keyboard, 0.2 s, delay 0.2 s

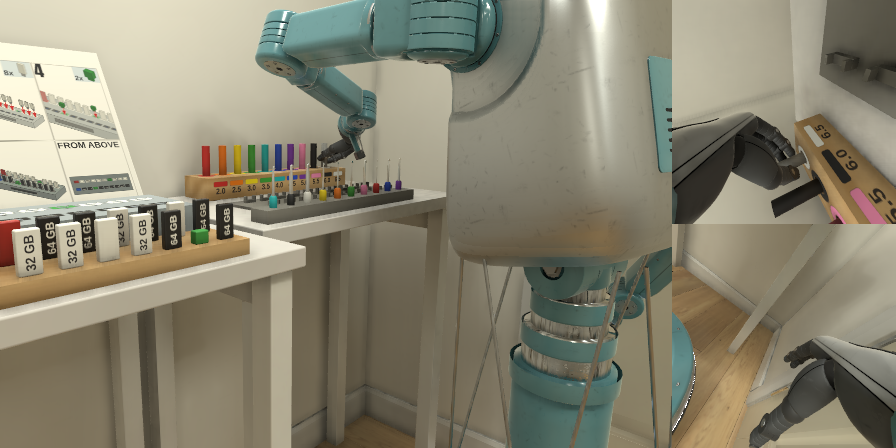R 533 540 1109, 0 100 0, -61 -1 80, 96, tips 15 -12 123, 21 106 124, 4 106 125. L -23 90 1339, -73 52 45, -54 -2 -84, 13, tips 15 -33 125, 24 -61 125, 6 -60 126. Base. Camera 962, 0 19 98, 100 -2 0

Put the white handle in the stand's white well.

L> z9 thumb 0 3 0 index 0 -3 0 middle 0 -4 0
